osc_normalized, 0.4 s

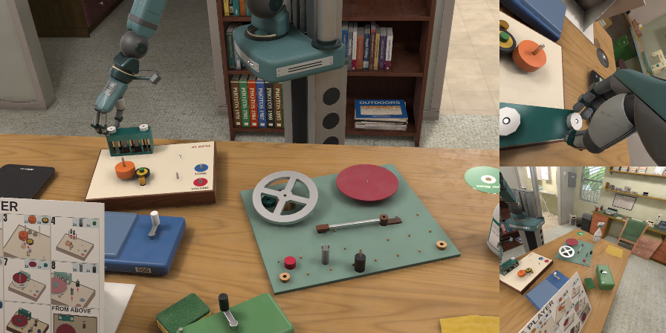R 596 161 130, 11 -18 -98, 85 53 0, 28, tips 15 25 124, 24 68 125, 7 68 126. Base. Camera 680 1598 924, -26 -78 -57, -93 36 -6

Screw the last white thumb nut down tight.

[0.000, -0.002, 0.000, -0.005, -0.001, 0.000, 0.86, -0.001, 0.030, 0.000, 0.004, -0.038, 0.001, 0.002, -0.037, 0.000, 0.000, 0.000, 0.000]
